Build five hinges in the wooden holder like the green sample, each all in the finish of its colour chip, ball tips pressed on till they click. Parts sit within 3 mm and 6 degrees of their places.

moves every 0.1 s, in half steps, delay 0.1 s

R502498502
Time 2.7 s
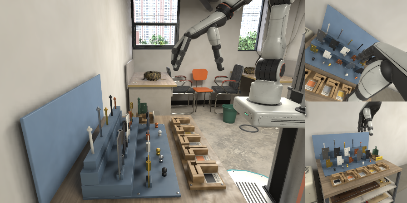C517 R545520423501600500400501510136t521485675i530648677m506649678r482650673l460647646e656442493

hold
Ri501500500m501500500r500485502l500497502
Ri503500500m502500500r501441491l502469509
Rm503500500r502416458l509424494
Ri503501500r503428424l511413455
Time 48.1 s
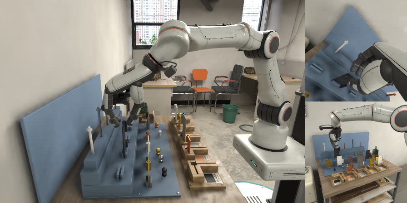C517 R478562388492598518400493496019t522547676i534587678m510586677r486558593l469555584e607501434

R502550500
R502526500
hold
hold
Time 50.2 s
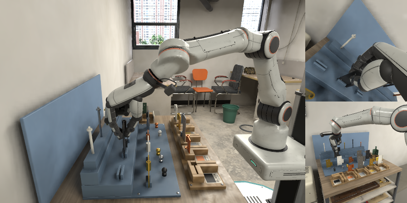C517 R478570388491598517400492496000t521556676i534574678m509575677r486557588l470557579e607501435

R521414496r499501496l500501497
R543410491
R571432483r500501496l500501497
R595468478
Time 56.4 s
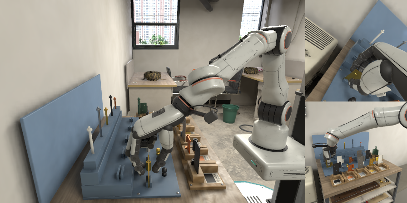C517 R499588366492600500400492496019t521546676i534587678m509586677r486557594l469555585e616497433

hold
Rt500502501i499496500m500498501
Rt500504501i499494500m500496501
R502498502t500505500m500495500
Rt500506500i500494500m500494500
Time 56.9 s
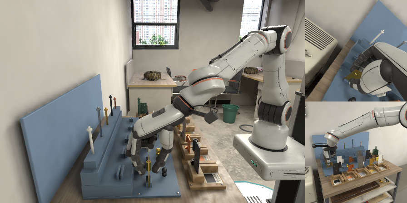C517 R499588365491600500400491497016t521547677i534584678m509585678r486557594l469555585e616497433

Rt500506500i500494500m500494500
Rt500505500i500494500m500494500
Rt500506500i500494500m500494500
Rt500504499i500497499m500498499
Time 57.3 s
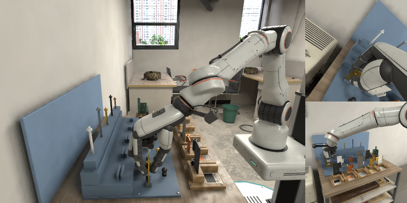C517 R499588366491600500400491497002t521554677i534577679m509577678r486557594l469555585e616497433

Rt501513495i499494497m499495497r500501497l501501497
Rt502522491i497491495m499491494r500500496l501501496
Rt503524490i497489495m499489494r500500496
Rr500500496l501501496
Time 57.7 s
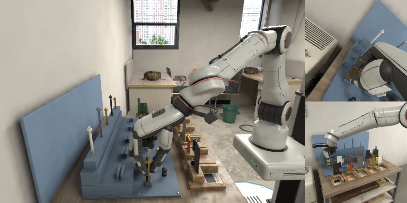C517 R499588366491600500400491497000t521556676i534575678m509576678r486558591l470556582e616497433

R502492502i498488496r500500496
R502486502r500501496l501501497
R503464503500496500500t502522492r500501496l500501497
R505442505500490500500
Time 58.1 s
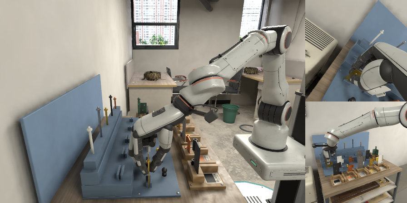C517 R499587366491600500400491496000t522557676i534575678m510576678r486557587l470557578e616497433

R507418516500480500500r499501496l500501497
R512410529500470500500
R522412548498464500500r499501497l500501497
R533426564498464500500
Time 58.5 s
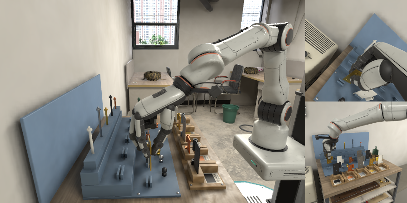C517 R500572368491600499402491482000t521556676i534575678m510576678r486559582l469559575e621493439

R540444578500464500500r500502498
R545462585500464498500
R546476590498466498500
R546480592498466498500
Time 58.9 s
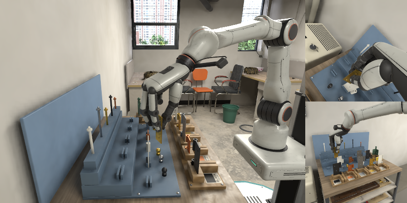C517 R508560383491600497411491456000t521557676i534574678m510576678r486560580l469559573e634488451

R547482594500466498500
R547482594501464496500
R547482594501464496500
R547482594501464496500
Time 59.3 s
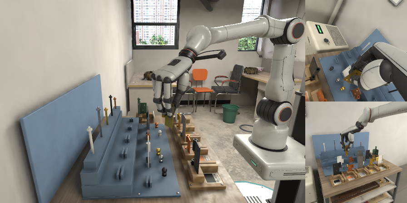C517 R517556400492599494423490437000t521556676i534574678m510576678r486560580l469559573e645487457

R549482595501464496500
R549482595501464496500
R547482594501462494500t503523491r500501499
R547482594503462495500
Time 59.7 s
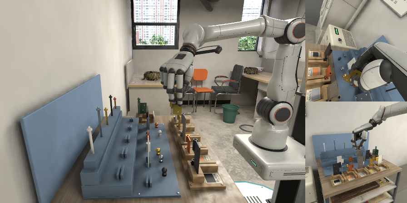C517 R527552420493599492442489419000t521556676i534574678m510576678r486560580l469559573e650487458

R547484594503464495500
R548488592501464494500
R546508590502464492500
R543532585504464493500
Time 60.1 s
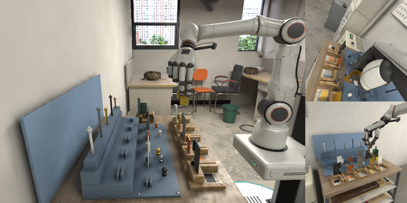C517 R538548442494599490470489405000t521557676i534574678m510576678r486561580l469559572e647487458

R533562564504462493500
R520584539502464492500
R510592521502474492500
R504584509503486495500
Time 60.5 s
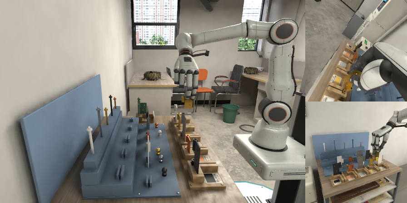C517 R545559456498599490496490401000t521557676i534574678m510576678r486561579l469559572e639487461

R502566502503494497500
R502550500
R504530501
hold
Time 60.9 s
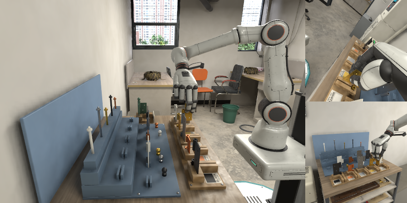C517 R545575457501600491503491400000t521557676i534574678m510576678r486561579l469559572e633488463

R502498500
hold
hold
R500502500500500502500
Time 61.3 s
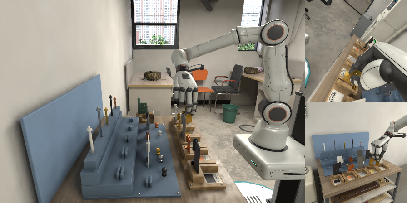C517 R546576457501600491503491400000t521557676i534574678m510576678r486561579l469559572e633488463

R500506498500502502500
R501506496
R499506496500504500500
R498506498
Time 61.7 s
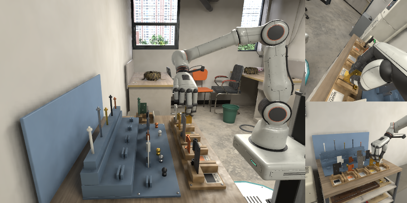C517 R545578456500600491502491400000t521557676i534574678m510576678r486561579l469559572e633488463

R498506498500504502500
R500506498t504523492i496488495
R500508500
R502508500
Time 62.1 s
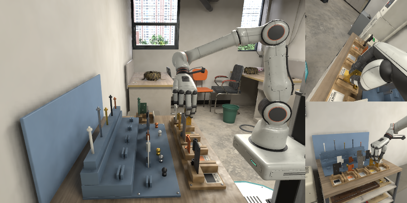C517 R545580456499600491499491400000t522557676i534575678m510576678r486561579l469559572e634488463

R502510500
R502510500
R500510500
R500510500
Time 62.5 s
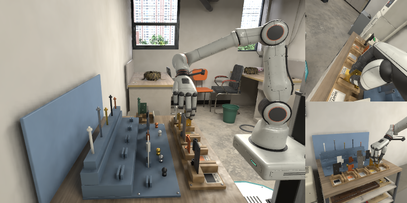C517 R545582456499600491499491400000t521557676i533575678m510576678r486561579l469559572e633488463

R502510500
R502510500
R502510500
R502510500
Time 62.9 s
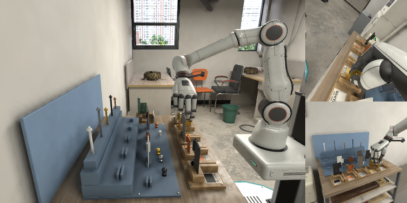C517 R545585456499600491499491400000t521557677i533575678m510576678r486561579l469559572e632489463

R502508500
R500508500
R500508500
R502506500
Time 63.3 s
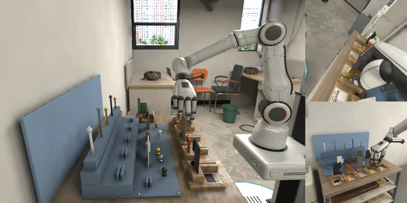C517 R545587456499600491499491400000t521557676i533575678m510576678r486561579l469559572e631489464

hold
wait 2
R502502500500500502500
R500500502499500506500
R498500502
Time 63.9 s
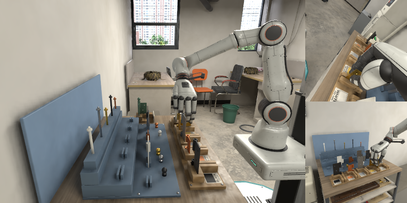C517 R545587456499600491499491400000t521557676i533575678m510576678r486561579l469559572e632489464

R496500501502500502500
R494500499
R492500498500500502500
R490500500
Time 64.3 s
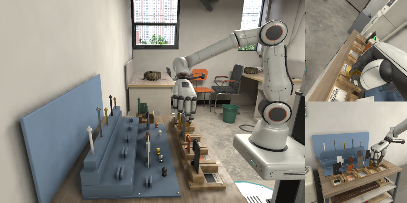C517 R544587456497600491499491400000t521557676i533575678m510576678r486561579l469559572e632489463

R489500502
R490500500
R492500500
R494500501
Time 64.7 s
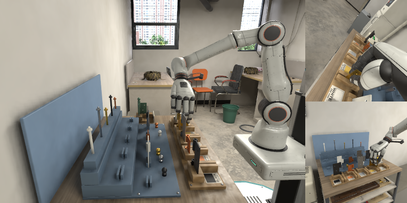C517 R541587456496599490499490400000t521557677i533575678m510576678r486561579l469559572e630489464

R494500501
hold
R500500500
hold
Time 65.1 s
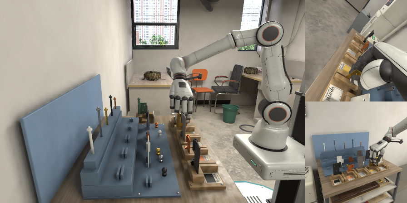C517 R540587456496599490499490400000t522557677i533575678m510576678r486561579l469559572e629489464

hold
Rt502514495i499493497m499494497
Rt500502499i500499499m500499499
Rt500499500i500501500m500501500
Rt500499500i499501500m500501500
Rt500498500i499502500m500502500
R502494500t500498500i500503500m500503500
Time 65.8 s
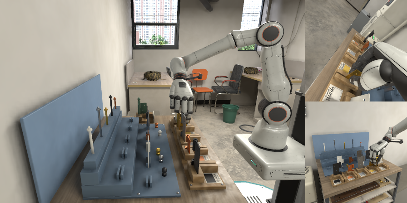C517 R540587456496599490499490400000t521555677i533576678m510577678r486561579l469559572e629489464

R502470500t500493500i500509500m500507500r500498503l501498503
R500446500t500492500i501509500m500508500r500499505l501496504
R500432500500508500500t500494500r500495507l501497508
R496432499500518498500m499503500r500498508l500499505
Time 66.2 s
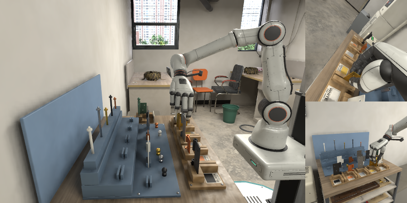C517 R540581456496599490499490400014t521549677i533584678m510584678r486559582l469557575e631489464

R487444495500528498500r500500506l500500504
R475464491498534500500r500501505l500500502
R468480485498536500500r500500503l501499503
R465488484500538502500r500500503l501500502
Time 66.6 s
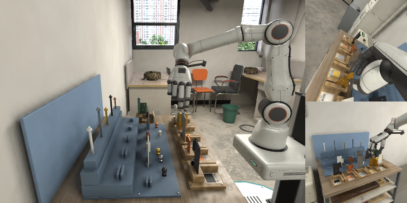C517 R537569455495599491480490402019t521546677i534587678m509587678r486558590l469556581e637488462

R461492483500538502500r500500502l501500503
R461492483500538502500
R461492483500538502500
R461492483499538504500
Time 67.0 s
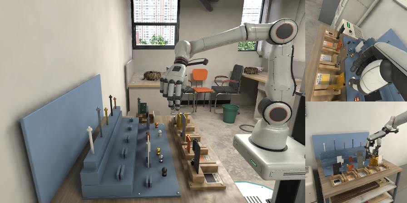C517 R529567452495600493454491412019t521546677i534587678m509587678r486558594l470555584e640487460

R461492483499538504500
R461492483499538504500
R461492483499538504500
R461492483499538504500
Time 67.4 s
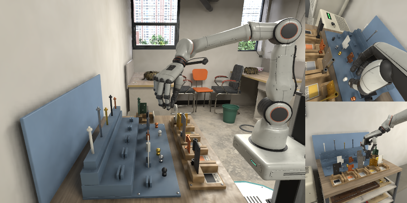C517 R521566448494600494434491426019t521546677i534587678m509587678r486557594l470555584e643487459

R461492483499538504500
R461492483502538502500
R461492483502538502500
R459492483500538502500
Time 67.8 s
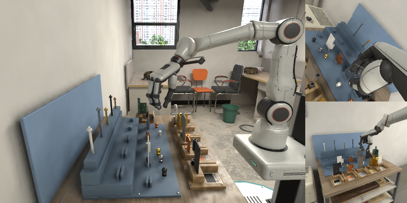C517 R511564445493600496413492451019t521546677i534587678m509587678r486557594l470555584e644487458

R459492483500538502500
R461494483502538502500
R465502484501536504500
R468518487502536502500
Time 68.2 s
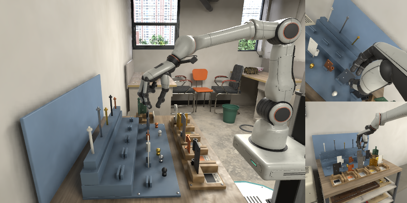C517 R502563441493600498403492477019t521546677i534587678m509587678r486557594l470555584e640487458

R481544492500526502500
R493562494502512502500
R500566498502504502500
R502550500
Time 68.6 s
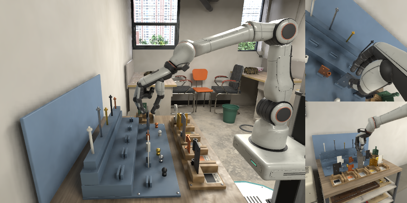C517 R497571439492600499400492497019t521546677i534587678m509587678r486557594l470555584e636488457

R503528503
hold
R502500500
hold
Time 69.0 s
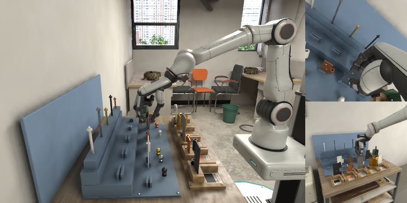C517 R497578439491600500400491497019t521546677i534587678m509587678r486557594l470555584e635488456

Rt500503500i500498500m500497500
R502498500t500505500i500495500m500495500
Rt500505500
Rt500505500i500495500m500495500
R500498500t500505500i500495500m500495500
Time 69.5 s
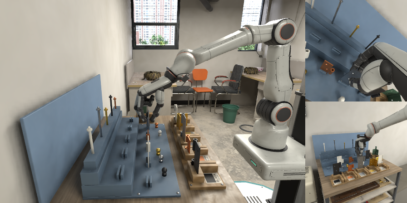C517 R497578439491600500400491497011t521550677i534583678m509583678r486557594l470555584e635488456

Rt500505500i500495500m500495500
R502498500t500505500i500495500m500495500
Rt500505500i500495500m500495500
Rt500505498i499498499m500498499
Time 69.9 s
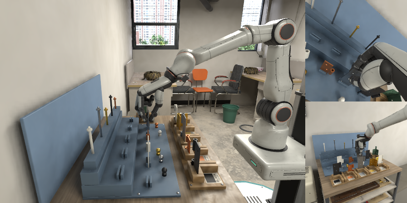C517 R497578439491600500400491497002t521555677i534578678m509578678r486557594l470555584e635488456

Rt501514494i498495497m500495496r500500496l500501497
Rt502522491i497491496m499491494l501500496
Rt503523491i498490496r500500496l501501496
Ri498489496m499490495r500500496l501501496
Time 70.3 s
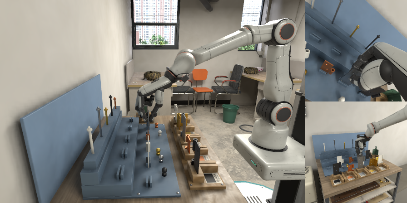C517 R497578439491600500400491497000t521557676i533577678m509576677r486557591l470556582e635488456

R502492500r499500496
R502486500r499500496l500501497
R502468500500496500500r500501496l500501497
R504452501500490500500
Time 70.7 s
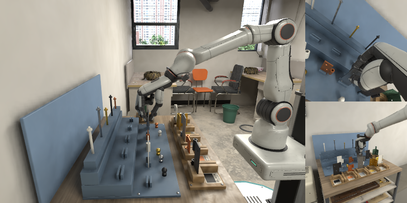C517 R497577439491600500400491497000t521557676i533576678m509576677r486557586l470557578e635488456

R508440502500478500500r500501496l500501497
R512438503500468500500
R518438500500464498500r499501497l500501497
R525440497500464498500
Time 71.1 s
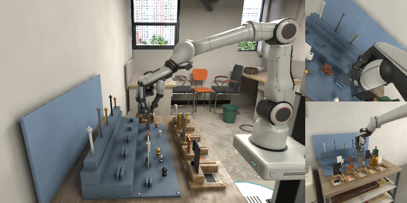C517 R499566439491600499402491482000t521557676i533576678m509576677r486558582l469558574e638488457

R534444495500462500500r500502498
R542450495498462500500
R548456494498462498500
R553462493498464498500
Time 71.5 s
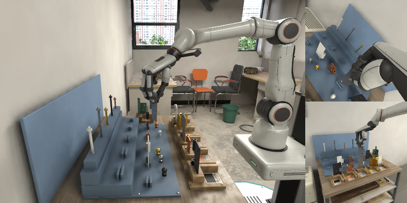C517 R505554438491600497411491455000t521557676i533576678m509576677r486560580l469559572e642487458

R557464494500462498500
R559468494501462496500
R557468492499464496500
R557470492499462496500
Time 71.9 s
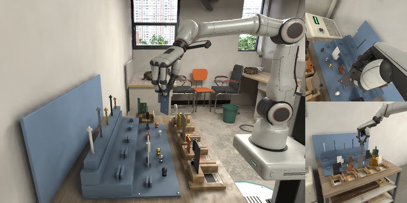C517 R517547436492600496427491432000t521557676i533576678m509576677r486560580l469559572e646487458

R559470492501462496500
R559470492501462496500
R559472492501462496500
R559480492499462494500
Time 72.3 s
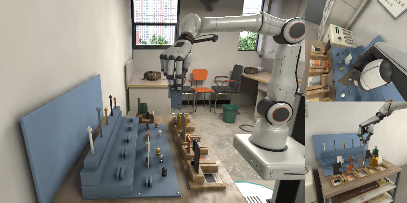C517 R528541434493600494445492417000t521557676i533576678m509576677r486560580l469559572e649487458

R561494491499462494500
R557508490501462496500
R549528492501462496500
R534548495501462494500
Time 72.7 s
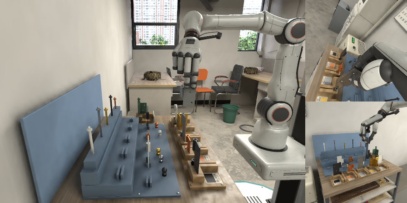C517 R540538432495600493471492405000t521557676i533576678m509576677r486560580l469559572e651487458

R519562498501464494500
R510570500501468494500
R504576501501482496500
R502576500500494498500
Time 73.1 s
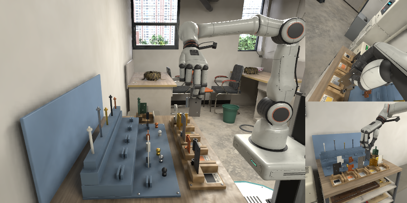C517 R547549431498600493498493400000t521557676i533576678m509576677r486560580l469559572e645487458

R504564501
R502548500
R502524502
hold
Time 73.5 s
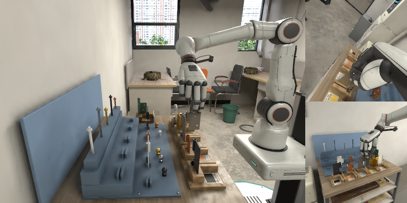C517 R547565431500600493503493400000t521557676i533576678m509576677r486560580l469559572e643487458

hold
R502498500
hold
R500502500498500500500
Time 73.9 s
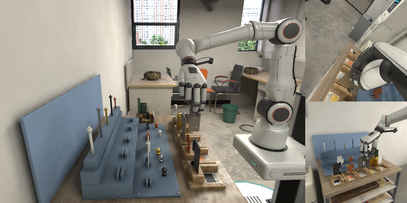C517 R547566431499600493503493400000t521557676i533576678m509576677r486560580l469559572e643487458

R500506502
R501510504498500500500
R503510503498500500500
R502510502
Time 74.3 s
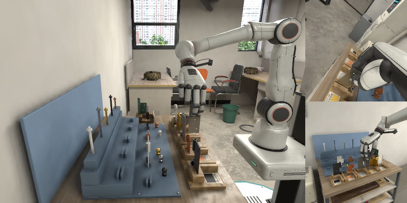C517 R547568431500600492503492400000t521557676i533576678m509576677r486560580l469559572e642487458

R502508500
R502508500
R502508500
R500508502
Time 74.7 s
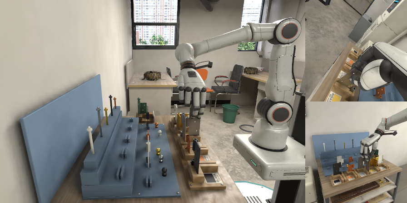C517 R547571431500600492503492400000t521557676i533576678m509576677r486560580l469559572e641487459

R500510502
R502510500
R502510500
R502508500t502521492r499501499
